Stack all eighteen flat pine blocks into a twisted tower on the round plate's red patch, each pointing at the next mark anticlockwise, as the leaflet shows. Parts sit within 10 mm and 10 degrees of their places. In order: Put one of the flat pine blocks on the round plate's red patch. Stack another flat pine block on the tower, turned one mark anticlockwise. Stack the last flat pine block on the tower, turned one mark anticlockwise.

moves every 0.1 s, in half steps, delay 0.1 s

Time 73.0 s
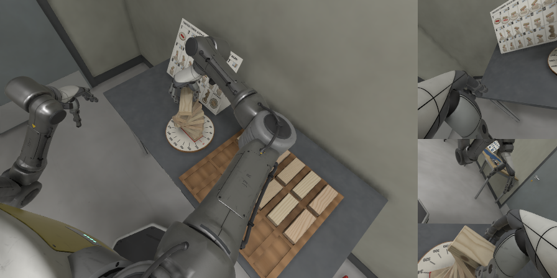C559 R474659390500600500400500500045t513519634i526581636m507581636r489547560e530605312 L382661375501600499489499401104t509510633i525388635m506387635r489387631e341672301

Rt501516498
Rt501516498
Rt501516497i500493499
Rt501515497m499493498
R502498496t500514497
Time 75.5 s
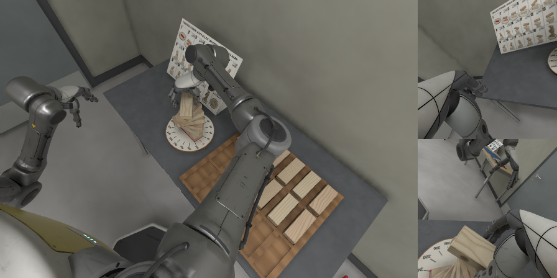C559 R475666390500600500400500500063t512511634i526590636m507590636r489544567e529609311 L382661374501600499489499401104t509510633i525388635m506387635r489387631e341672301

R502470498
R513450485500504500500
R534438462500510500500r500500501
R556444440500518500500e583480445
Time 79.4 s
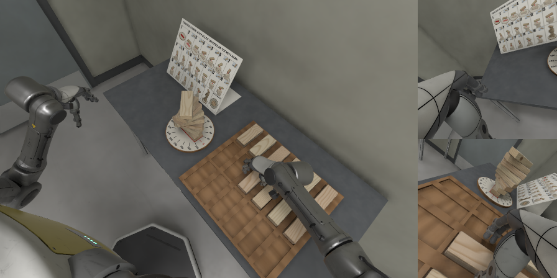C559 R544707327500600499434500575059t512513634i526589636m507588636r489543571e570618232 L382661374500600499489499401104t509510633i525388635m506387635r489387631e341671301

R498526498502500500500t502509500i500490500m500494500
R498516498t501504500i500495500m500494500
R498506498t500500499m500498499
R498500498t500511498i499494499m500493498r500500499
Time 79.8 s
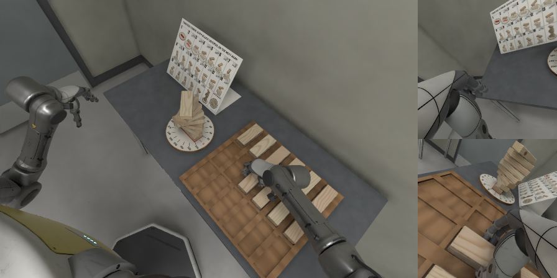C559 R544711327500600500434500575048t513518634i526582636m507582636r489543571e569621233 L382661374500600499489499401104t509510633i525388635m506387635r489387631e341671301

R500480498t502523495i498488497m499489496r500500497
R496456500500498500500t502530493i498485497m499486496
R481426509500488500500t502528493i499487497r500500497
R461408518500478500500t502528493i499486497m500486496r500500497e516456527
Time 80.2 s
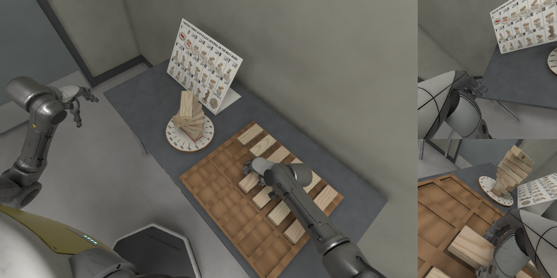C559 R542703328500600500431500573044t514520634i525580635m506580635r489543568e570617232 L382661374500600499489499401104t509510633i525388635m506387635r489387631e341671301

R452400529500472500500t502526494i499487497r500500497
R448404535500468500500t501524495i499488498m500488497r500500497
R446408541498466500500t501522495i499489498m499489497r500501497
R443410546498466500500t501520496i499490498r500501497
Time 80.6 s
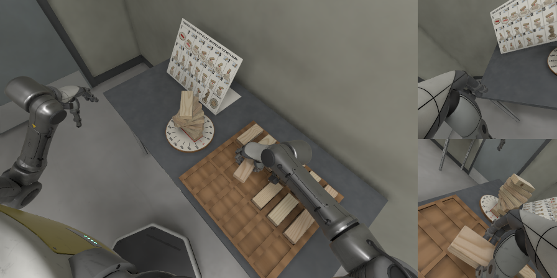C559 R532684335500600500417500556044t514520634i526580635m507580635r489544564e572609241 L382661374500600499490499401104t509510633i525388635m506387635r489387631e341672301

R439412550500466502500t501519497i499491499m499491498r500501497
R437418552500466502500t501518497m500491498r500501498
R435424556498466500500t500517497i499492499
R434428560498466500500t500516497r499502499
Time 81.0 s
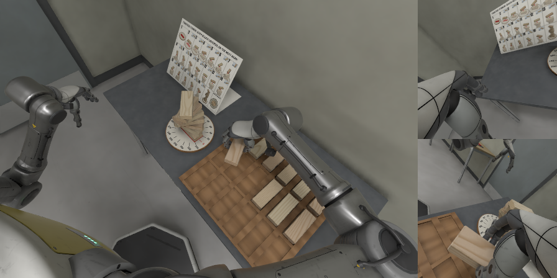C559 R520667346500600500406500534045t513519634i526580636m507581635r489545561e570607258 L382661374500600499489499401104t509510633i525388635m506387635r489387631e341672301

R430432564500466500500t500516497m500492498
R428438565500466500500t500515497e455486609
R426448567500466500500t500515497e447482610
R424454571500468500500t500515497
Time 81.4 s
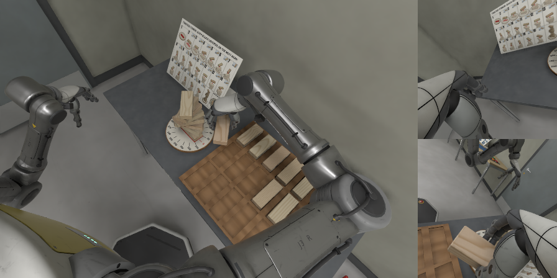C559 R506655360500600500400500510045t513519634i526580636m507580635r488547560e561604280 L382661374500600499489499401104t509510633i525388635m506387635r489387631e341671301

R422464571500468500500t500517497
R420472573502468500500t500519497i499491498m499491498
R420486573502466500500t500519497
R420496571502468500500t500519497
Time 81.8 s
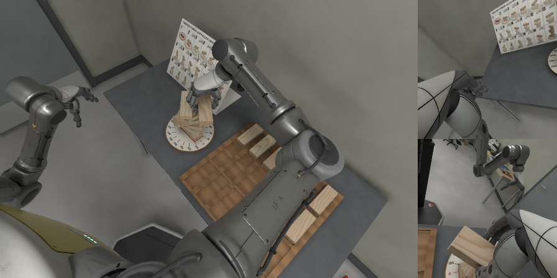C559 R489650376499600499401499486045t513519634i526580635m507580635r488547560e544601302 L382661374500600499490499401104t509510633i525388635m506387635r489387631e341672301

R426506565502470500500t500519497
R437512556502476498500t500518497
R456514539502484498500t500518497
R473512522502490498500t500517497i499492499
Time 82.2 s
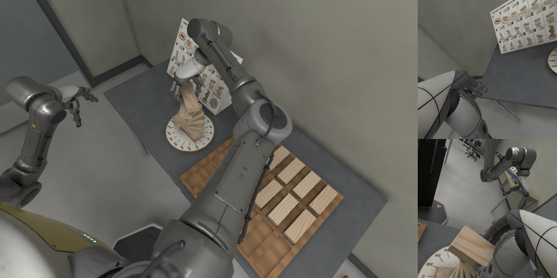C559 R476652388499600499405499468045t513519634i526580635m507580635r488547560e523600317 L382661375500600499490499401104t509510633i525388635m506387635r489387631e341672301

R489506509t500517497m500492498
Rt500517497
R502498496502500500500t500516497
Rt499516497
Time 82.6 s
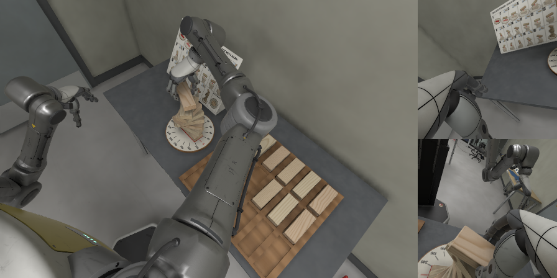C559 R474653390500600500406500466045t513519634i525580636m507580635r488547560e520600319 L382661374501600499489499401104t509510633i525388635m506387635r489387631e341672301

R502500496t499516497e496494504
R502510498t499516497
R504522496t499516497
R502526494t499516497i500493499
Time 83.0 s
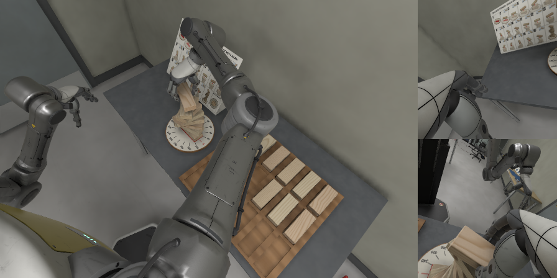C559 R474656390500600500406500466045t513519634i525580636m507580635r488547560e520600319 L382661374501600499489499401104t509510633i525388635m506387635r489387631e341672301

R502522496t499512498i500494499m500494499
R502514496t500504500i500498500m500498500
R502508496t500499500i499500500m499500500
Ri499501500m500501500
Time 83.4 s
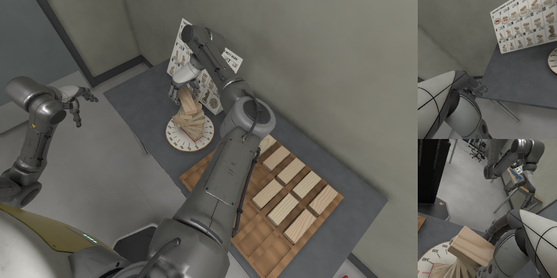C559 R475660390500600500406500466047t513518634i526581636m507581636r488547560e519602318 L382661374501600499489499401104t509510633i525388635m506387635r489387631e341672301

Ri500501500
Rt500499500i500501500m500501500
Rt500497500i500503500m500503500
Rt499494500i500507500m500507500r500499503
Ri500507500m500507500r501497506
